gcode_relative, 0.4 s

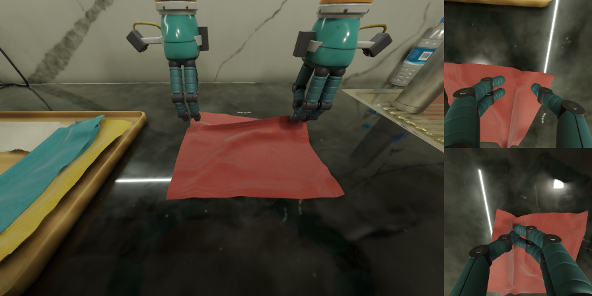R 458 -158 904, 0 0 -100, -100 -1 0, 0, tips 0 -7 144, 12 2 145, -12 1 146. L 484 62 907, -1 -2 -100, 100 1 -1, 43, tips 0 31 145, 12 -29 147, -12 -29 147. Base. Head 0 42. Camera 192 0 1053, 74 0 -67, 0 -100 0

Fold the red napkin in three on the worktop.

T2 G91 G1 X-2.3 Y-2.9 Z-14.2 A0.0 B0.2 C-2.0 S43.1
